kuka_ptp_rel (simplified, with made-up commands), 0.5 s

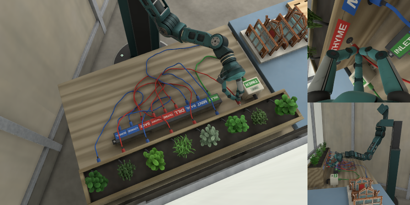R joints -57 34 78 127 41 48, 534 490 131, 64 30 -71, -64 -30 -71, 6, tips 0 -14 153, 8 5 152, -9 5 152. Torso joints 586. Base. Camera 938 197 1057, -36 -6 -93, -6 100 -4

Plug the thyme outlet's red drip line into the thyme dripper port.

PTP_REL {A1 0.86, A2 2.66, A3 -5.10, A4 -1.69, A5 -1.88, A6 2.50}
GRIP(0.0)
